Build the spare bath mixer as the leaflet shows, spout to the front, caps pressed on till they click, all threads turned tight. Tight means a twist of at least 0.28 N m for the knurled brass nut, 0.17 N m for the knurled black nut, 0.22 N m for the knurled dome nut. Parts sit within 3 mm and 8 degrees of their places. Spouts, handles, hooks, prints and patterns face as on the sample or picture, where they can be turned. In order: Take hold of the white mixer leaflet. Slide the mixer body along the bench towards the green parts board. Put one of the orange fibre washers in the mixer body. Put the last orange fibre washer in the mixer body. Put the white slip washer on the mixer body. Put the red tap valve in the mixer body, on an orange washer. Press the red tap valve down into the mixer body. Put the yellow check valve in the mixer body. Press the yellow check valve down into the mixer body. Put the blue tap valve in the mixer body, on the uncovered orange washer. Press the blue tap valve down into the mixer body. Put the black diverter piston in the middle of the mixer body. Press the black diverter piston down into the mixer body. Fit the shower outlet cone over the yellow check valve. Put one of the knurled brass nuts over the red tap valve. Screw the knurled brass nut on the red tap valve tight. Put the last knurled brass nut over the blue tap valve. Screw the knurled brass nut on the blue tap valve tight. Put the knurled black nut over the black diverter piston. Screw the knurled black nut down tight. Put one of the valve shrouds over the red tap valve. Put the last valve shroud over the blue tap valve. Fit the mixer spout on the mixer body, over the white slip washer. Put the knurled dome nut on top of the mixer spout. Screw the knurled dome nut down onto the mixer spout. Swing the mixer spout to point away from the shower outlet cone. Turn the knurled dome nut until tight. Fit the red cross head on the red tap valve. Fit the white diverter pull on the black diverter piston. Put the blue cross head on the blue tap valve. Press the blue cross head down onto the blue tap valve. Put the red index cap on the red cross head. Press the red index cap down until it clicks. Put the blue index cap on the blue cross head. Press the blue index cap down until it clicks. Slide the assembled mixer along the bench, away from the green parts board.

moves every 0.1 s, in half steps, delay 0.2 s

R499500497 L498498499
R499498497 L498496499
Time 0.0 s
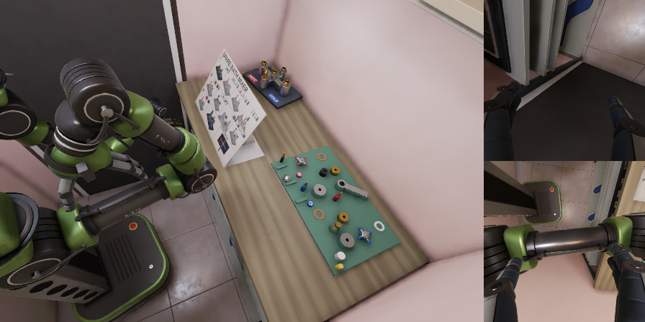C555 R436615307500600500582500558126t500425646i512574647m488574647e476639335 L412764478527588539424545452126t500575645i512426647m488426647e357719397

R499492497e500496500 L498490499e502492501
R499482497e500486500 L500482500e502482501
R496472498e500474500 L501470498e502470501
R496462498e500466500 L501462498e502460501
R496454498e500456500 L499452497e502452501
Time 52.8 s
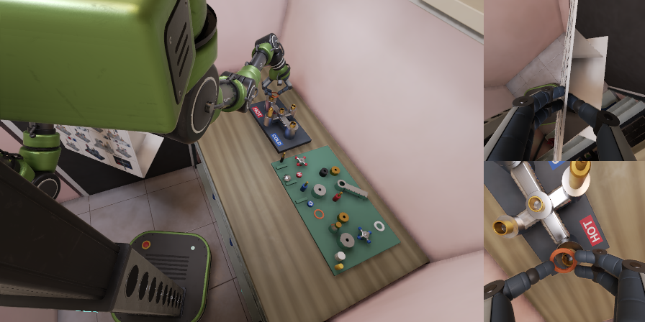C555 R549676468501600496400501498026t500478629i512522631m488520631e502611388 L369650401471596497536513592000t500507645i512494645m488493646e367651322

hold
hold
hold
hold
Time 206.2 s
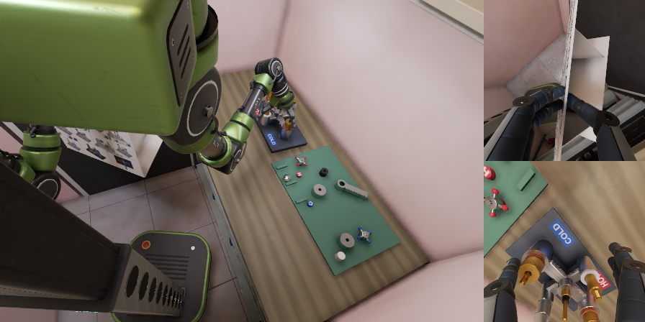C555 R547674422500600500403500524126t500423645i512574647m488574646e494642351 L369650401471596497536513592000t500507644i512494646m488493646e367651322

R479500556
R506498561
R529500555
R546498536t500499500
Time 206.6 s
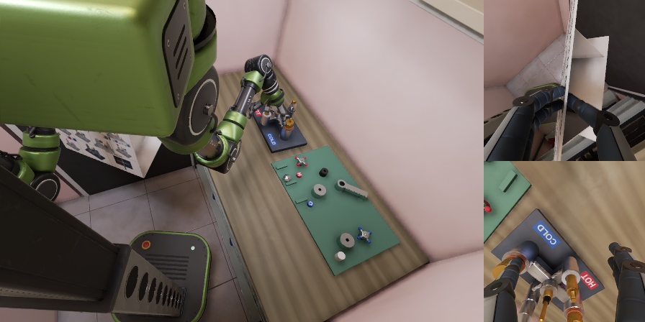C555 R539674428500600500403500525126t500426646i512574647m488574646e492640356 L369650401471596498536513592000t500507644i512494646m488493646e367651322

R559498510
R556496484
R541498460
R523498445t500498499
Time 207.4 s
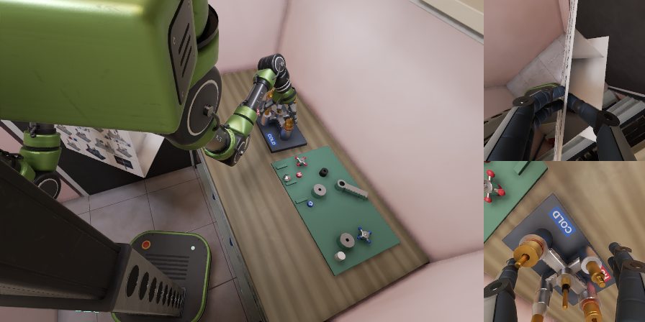C555 R551675428500600501403500523126t500422644i512574647m488574646e497639356 L369650401471596497536513592000t500507644i512494646m488493646e367651322

R438498500t500505502
R447500526
R463500548t500504501
R488498558
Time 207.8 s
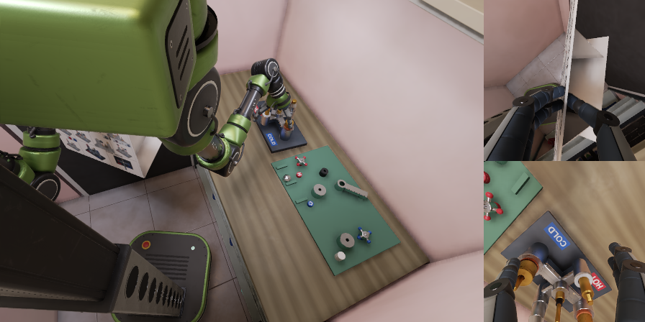C555 R543674422500600501403500524126t500423645i512574647m488574646e492643350 L369650401471596498536513592000t500507644i512494646m488493646e367651322

R512498563
R535498547t500499500
R551498529t500498500
R556498501
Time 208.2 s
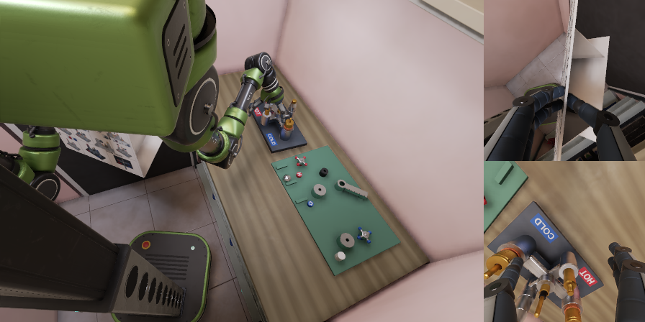C555 R540675431500600500403500524126t500427646i512574647m488574646e493640357 L369650401471596497536513592000t500507644i512494646m488493646e367651322

R550498475
R536498454
R515498442t500499499
R493498438
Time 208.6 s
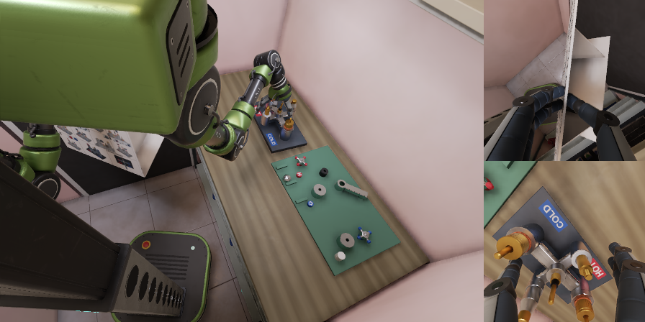C555 R548675434500600500403500524126t500426646i512574647m488574646e497637360 L369650401471596497536513592000t500507644i512494646m488493646e367651322

R472498440
R453498456
R439500478t500504502
R440500508t500504502
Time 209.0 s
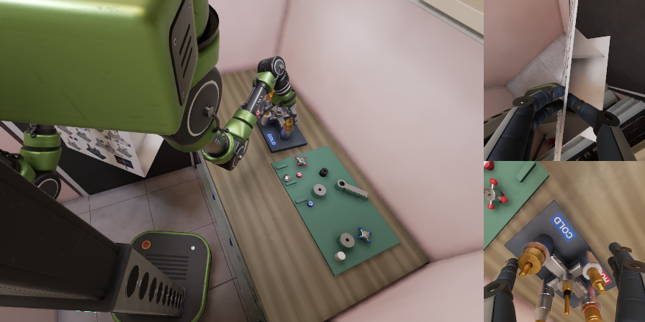C555 R550675425500600501403500524126t500422644i512574647m488574646e496641353 L369650401471596497536513592000t500507644i512494646m488493646e367651322

R450500535t500504502
R473498552
R496498561t500502501
R521498557
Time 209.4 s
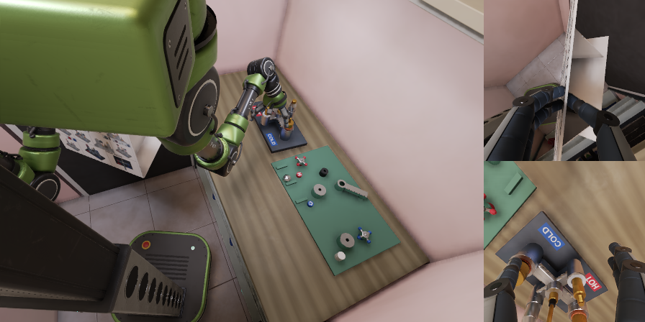C555 R540675424500600500403500525126t500425645i512574647m488574646e492643351 L369650401471596497536513592000t500507644i512494646m488493646e367651322

R540498544t500499499
R553498519t500498499
R557498492
R546498467
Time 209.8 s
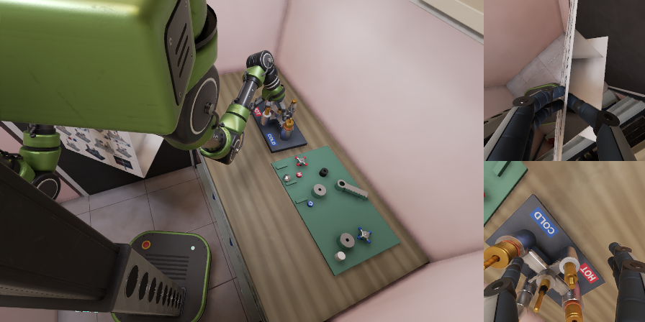C555 R542675434500600500403500524126t500427646i512574647m488574646e494638359 L369650401471596497536513592000t500507644i512494646m488493646e367651322

R529496449
R517498448t500498499
R515500459
R512498477t500502501
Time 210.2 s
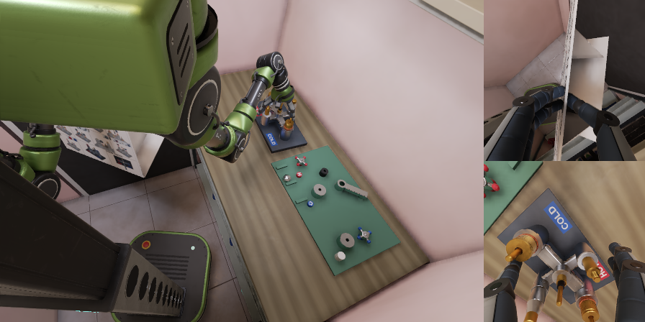C555 R550675431500600501403499524126t500424645i512574647m488574646e497638358 L369650401471596497536513592000t500507644i512494646m488493646e367651322

R510498490
hold
hold
hold
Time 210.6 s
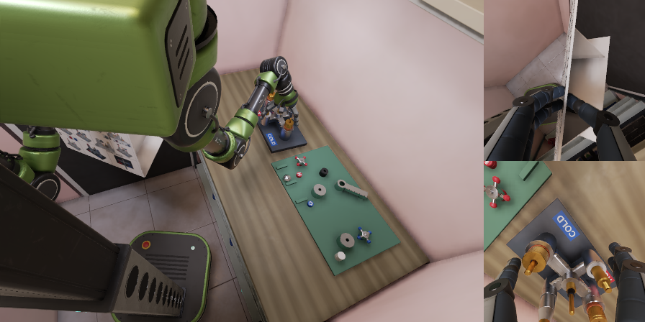C555 R552675426500600501403500524126t500424645i512574647m488574646e497640355 L369650401471596498536513592000t500507644i512494646m488493646e367651322

hold
hold
R480498483
R462498470498500499500 Li500524485
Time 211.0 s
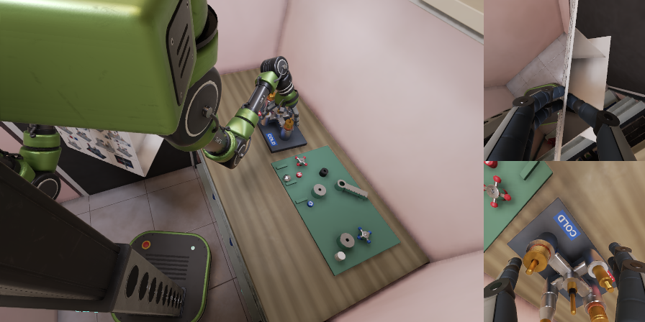C555 R553675426500600500403500524126t500425645i512574647m488574646e497640355 L369650401471596498536513592000t500507644i512494646m488493646e367651322

R445500467
R440498474
R440498498
R446498523t500503501
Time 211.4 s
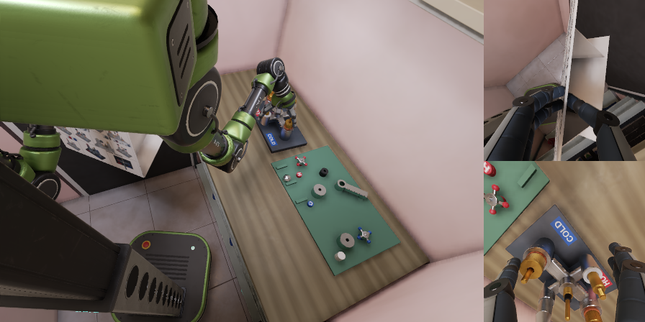C555 R549675423500600500403500524126t500424645i512574647m488574646e495642352 L369650401471596497536513592000t500507644i512494646m488493646e367651322

R464500543
R483500554
R505498558
R526500553t500498500
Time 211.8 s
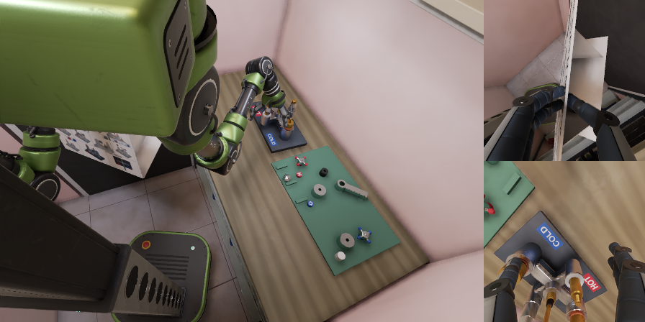C555 R539675426501600499403501525126t500426646i512574647m488574646e492642354 L369650401471596497536513592000t500507644i512494646m488493646e367651322

R543498536
R555498515
R554496487t500498499
R545498466t500500499
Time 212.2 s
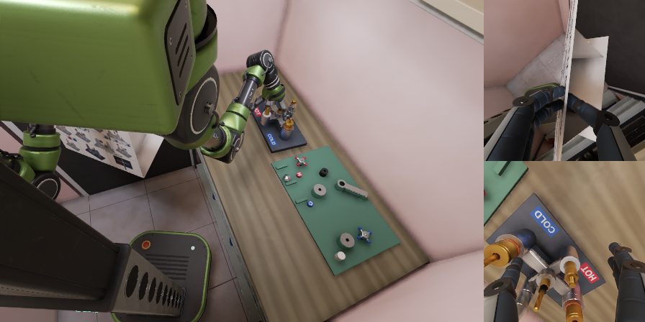C555 R542675434500600499403500524126t500426646i512574647m488574646e494638360 L369650401471596497536513592000t500507644i512494646m488493646e367651322

R528498451
R511498447
R509500457
R512498477t500502501
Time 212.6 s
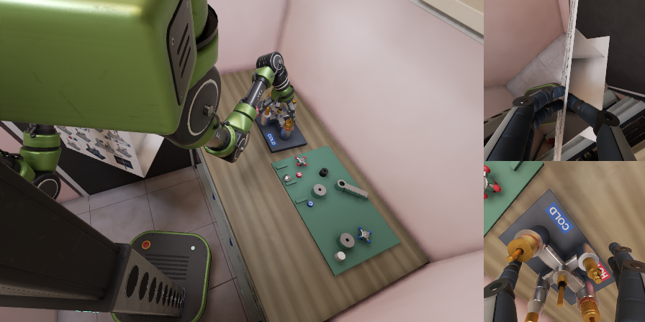C555 R550675431500600500403500524126t500424645i512574647m488574646e497638359 L369650401471596497536513592000t500507644i512494646m488493646e367651322

Rt500502502
R508498499t500501501
hold
hold
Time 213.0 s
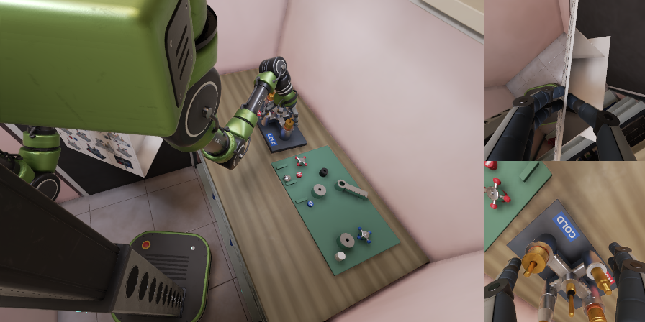C555 R552675426500600500403500524126t500425645i512574647m488574646e497640355 L369650401471596498536513592000t500507644i512494646m488493646e367651322

hold
hold
R502498497
R507500497t500504500i500496500m500495500
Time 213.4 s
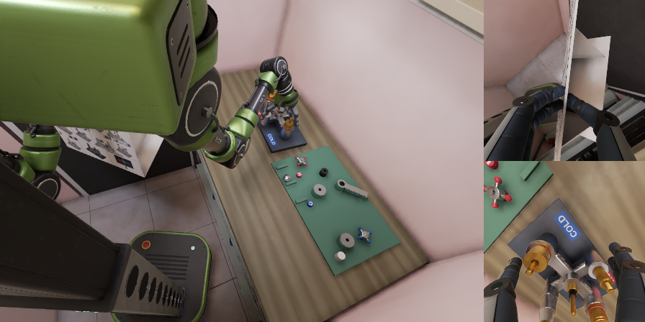C555 R553675426500600500403500524126t500425646i512574647m488574646e497639355 L369650401471596497536513592000t500507644i512494646m488493646e367651322

R510500497t500504501i500496501m500496501
R512500497t500513504i500490503m500490503
R514500495t500504500i500496500m500496500
R515500493t500505498i500494499m500493499
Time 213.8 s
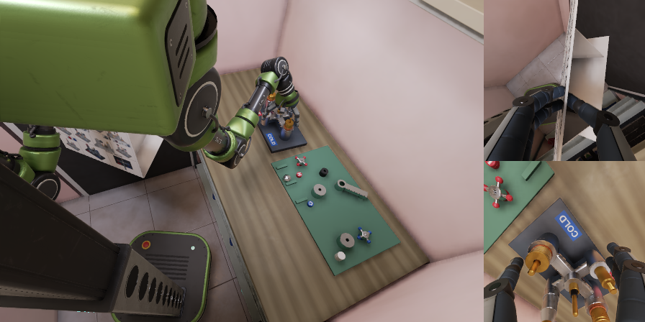C555 R554675426500600500403500524125t500428646i512571647m488570647e498639356 L369650401471596497536513592000t500507644i512494646m488493646e367651322

R513500492t500505497i500493498m500493498
R513500492t500503500i500499500m500498500
R514500495t500516502i500488502m500488502
R514500495t500506500i500495500m500494500
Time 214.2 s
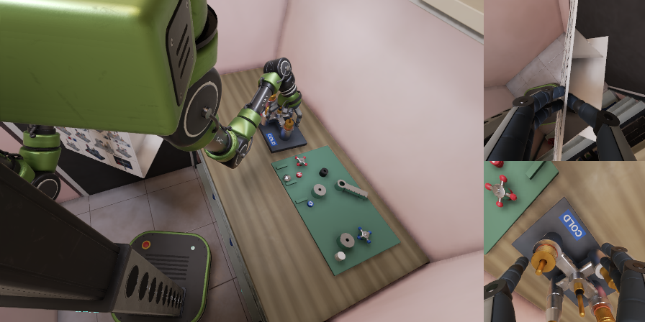C555 R557676425500600500403500524106t500438646i512561647m488560647e499639356 L369650401471596497536513592000t500507644i512494646m488493646e367651322

R514498495t500507499i500492499m500491499
R514498495t500506498i500494498m500493498
R514498495t500509499i500491499m500491499
R515500493503494500500t500511500i500490500
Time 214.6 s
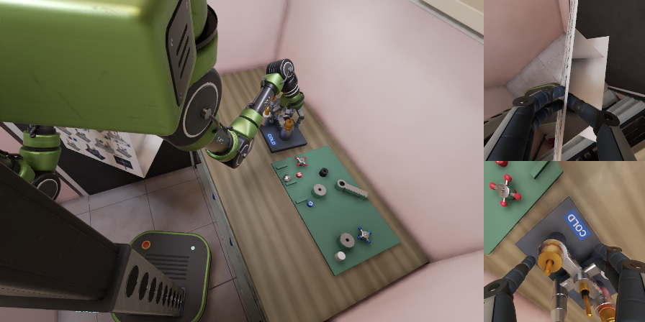C555 R559676425500600500403500524090t500447646i512554648m488552647e500639356 L369650401471596497536513592000t500507644i512494646m488493646e367651322

R513500492502468501500t500505500i500489500m500495500
R513500492502436501500t500507500m500491500
R512500494500412500500i500495500m500489501
R514500495501402498500t500508500i500492500m500488500
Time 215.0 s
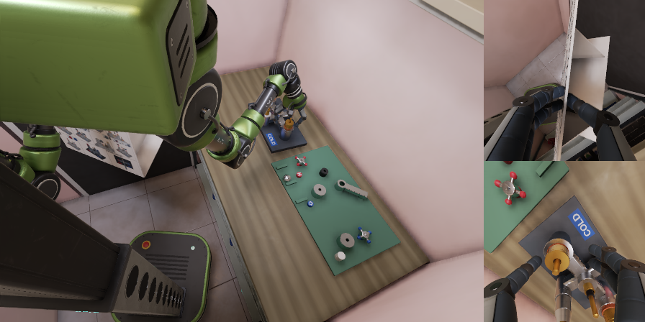C555 R561676424500600500402500520069t500457646i512543647m488544646e501639355 L369650401471596497536513592000t500507644i512494646m488493646e367651322

R510498497501400498500t500504500i500497500m500498500
R504498498503404500500t500512498i500490499m500493499
R501498498503432500500t500503500i500496500m500496500
Rt500505500i500495500m500495500
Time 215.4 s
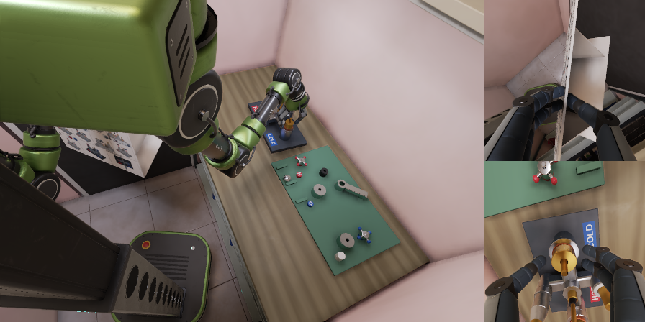C555 R564676424500600500408500461052t500465646i512535647m488533647e500642348 L369650401471596497536513592000t500507644i512494646m488493646e367651322

R501496498501488498500t500504501i500495500m500495500
Ri500495500m500495500
Rt500505500i500495500m500495500
R497498498500500500500t500505500i500495500m500495500
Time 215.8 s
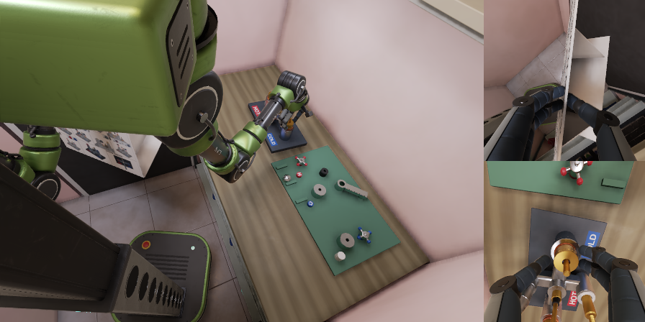C555 R564676424500600500419500441038t500472646i512528647m488527646e500643346 L369650401471596497536513592000t500507644i512494646m488493646e367651322

Rt500505500i500495500m500495500
Rt500505500i500495500m500501500
Rt500506498i500495499m500495499
Rt500518492i500487495m500486495
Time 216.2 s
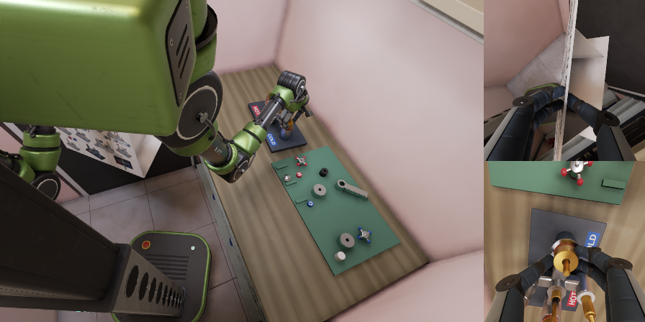C555 R564676424500600500419500441030t500477646i512524647m488523647e500643346 L369650401471596497536513592000t500507644i512494646m488493646e367651322

Rt500527487i500479492m500478492
hold
Ri500479492m500479492
Rt500526488i500478492m500478492
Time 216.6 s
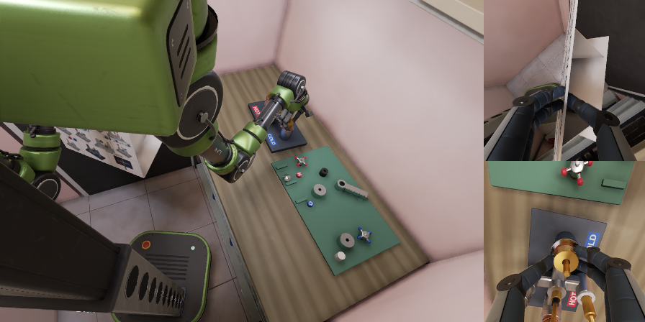C555 R564677424500600500419500441025t500479645i512522646m488522646e500643346 L369650401471596497536513592000t500507644i512494646m488493646e367651322

hold
hold
Rt500527487i500477491m500477491
Rt500528486i500476491
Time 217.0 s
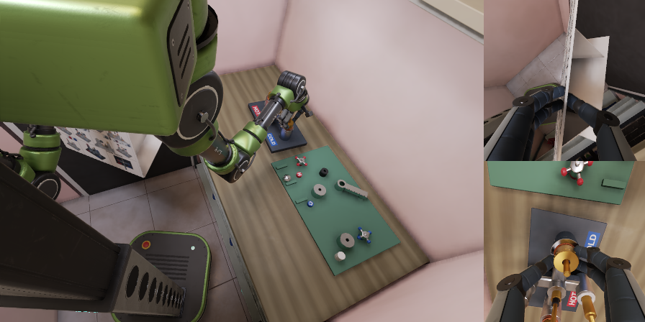C555 R564677424500600500419500441025t500480645i512522646m488521646e500643346 L369650401471596497536513592000t500507644i512494646m488493646e367651322

R497496498m500476491
hold
hold
R495496496500516500500
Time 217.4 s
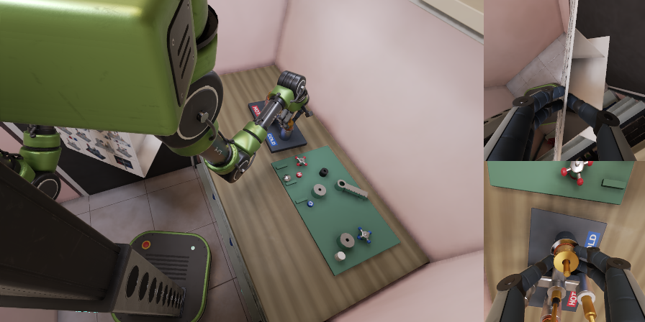C555 R564677424500600500419500441025t500480644i512522646m488521646e500643346 L369650401471596497536513592000t500507644i512494646m488493646e367651322

R496496495500530500500
R496496495500544500500
R498494496500548500500
R497494498500550500500
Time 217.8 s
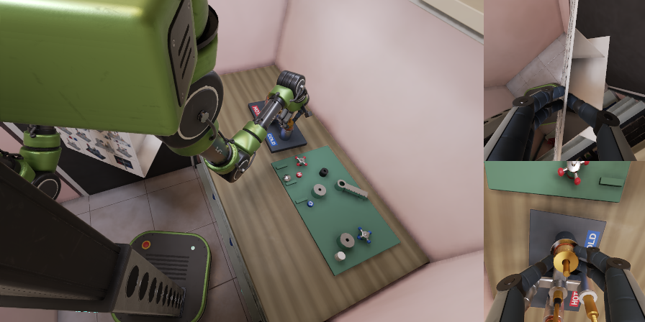C555 R564677424500600500415500447025t500479645i512521646m488521646e500643347 L369650401471596497536513592000t500507644i512494646m488493646e367651322

R497494498500550500500
R497496498501550498500
R497494498500550497500
R497494498498552499500
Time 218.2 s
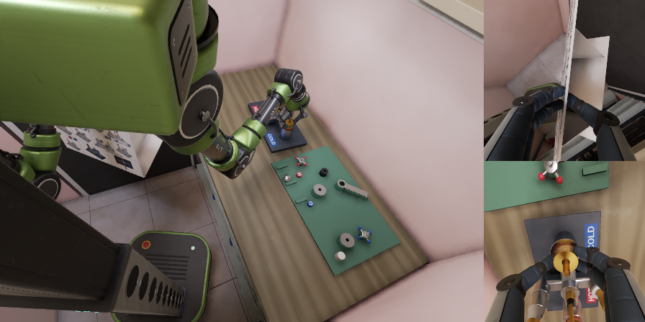C555 R564677424499600500403499475025t500479645i512521646m488521646e500641350 L369650401471596497536513592000t500507644i512494646m488493646e367651322

R497494498498552499500
R497494498500550500500
R497494498501550498500
R497494498500550500500
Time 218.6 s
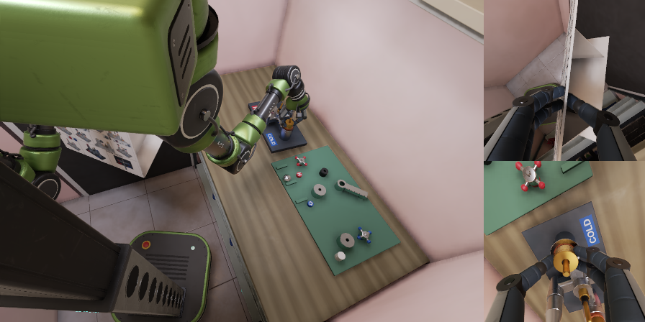C555 R564677424500600500400500500025t500479645i512521646m488521646e501640352 L369650401471596497536513592000t500507644i512494646m488493646e367651322

R497494498500550500500
R497494498500550500500
R497494498500550500500
R497494498498550499500
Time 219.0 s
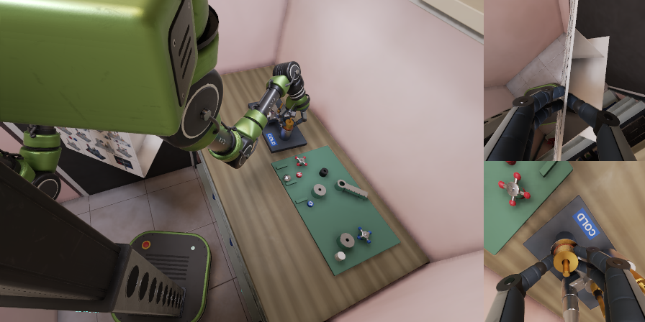C555 R564677423499600500405499532025t500479645i512521646m488521646e503637357 L369650401471596497536513592000t500507644i512494646m488493646e367651322

R497494498498550499500
R497494498500552497500
R496494499501552498500
R496494499500550500500
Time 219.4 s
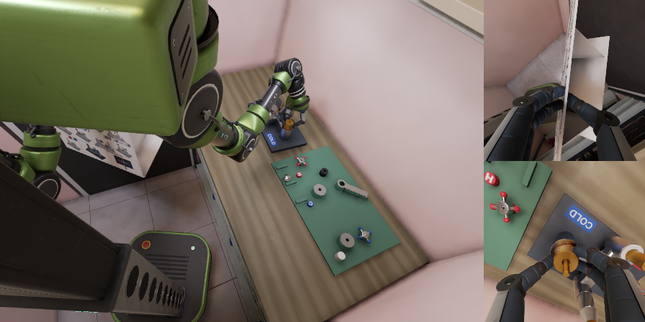C555 R564677423500600500418500557025t500479645i512521646m488521646e505634361 L369650401471596497536513592000t500507644i512494646m488493646e367651322

R497494498500546500500
R497494498500534500500
hold
hold
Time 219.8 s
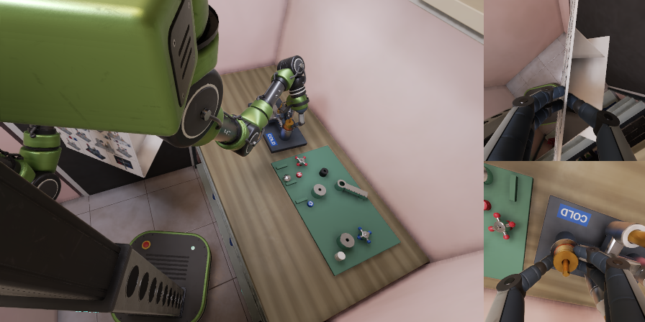C555 R564677423500600500437500577025t500479645i512521646m488521646e507632364 L369650401471596498536513592000t500507644i512494646m488493646e367651322

hold
hold
Rt500515494i500488496m500488496
Rt500499500i500499500m500499500
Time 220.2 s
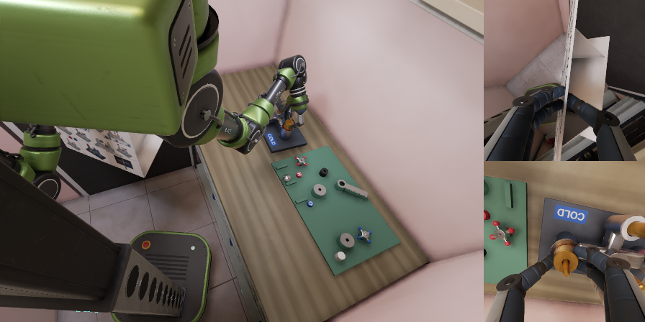C555 R564677423500600500441500581025t500479645i512521646m488521646e507631364 L369650401471596497536513592000t500507644i512494646m488493646e367651322

Rt500499500i500501500m500501500
Rt500498500i500503500m500503500
Rt500498500i500504500m500504500
Rt500496500i500505500m500505500
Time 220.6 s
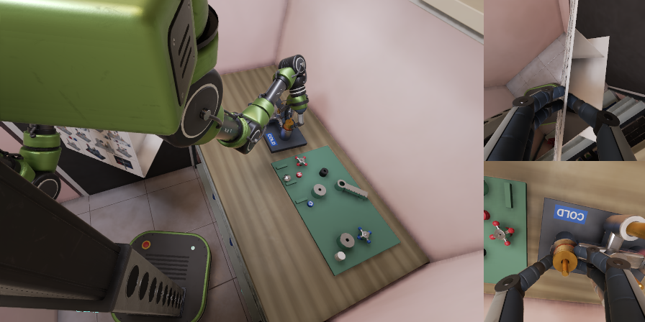C555 R563676423500600500441500581029t500476645i512522647m488522646e507631364 L369650401471596497536513592000t500507644i512494646m488493646e367651322

R498498499t500496500
Rm500503500
hold
Ri500501500
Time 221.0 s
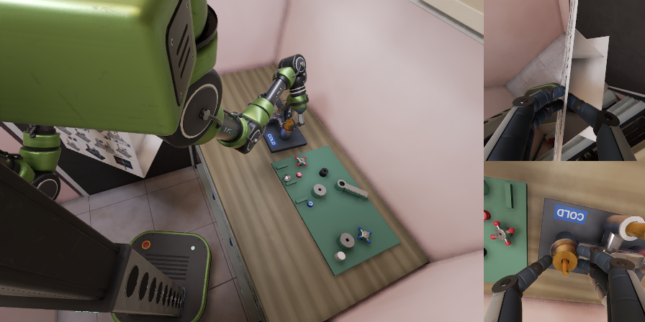C555 R563676423500600500441500581038t500472645i512527647m488527646e507631364 L369650401471596497536513592000t500507644i512494646m488493646e367651322

R498498499500482500500i500500499
R500496500500448500500i500499500
R500496500500416500500i500500501
R500496500500398500500i500500501
